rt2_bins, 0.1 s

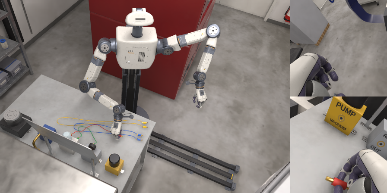R 545 -129 22, 7 17 -98, 91 -42 0, 0, tips 17 35 105, 18 57 108, 7 44 64, -10 41 58, -21 39 52. L 417 435 231, 3 -9 -100, -96 -27 0, 14, tips 18 -27 107, 17 -68 108, 7 -44 75, -10 -40 66, -22 -39 60. Base. Camera 1475 -183 1681, -61 13 -78, 9 99 9

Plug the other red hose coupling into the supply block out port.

0 121 110 133 130 128 110 255 128 128 128 128 128 128 128 128 128 128 128 128 128 128 128 128 128 128 128 128 128 219 128 128 128 128 128 128 128 128 128 128 128 128 128 128 128 128 128 128
